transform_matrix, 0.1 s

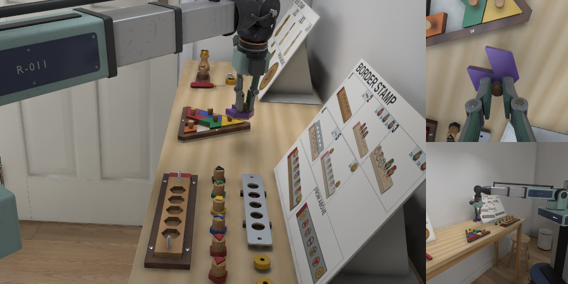R 771 -35 112, 7 11 -99, 86 -51 0, 13. Base. Camera -107 -670 502, 70 58 -42, 65 -75 5
matrix: 0.507 0.859 0.069 0.771 0.851 -0.512 0.115 -0.035 0.134 0.000 -0.991 0.112; gripper: 0.013
base: 0.000 0.000 0.000

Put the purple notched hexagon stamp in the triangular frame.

matrix: 0.048 0.999 0.009 0.770 0.989 -0.049 0.142 0.005 0.142 0.002 -0.990 0.110; gripper: 0.000
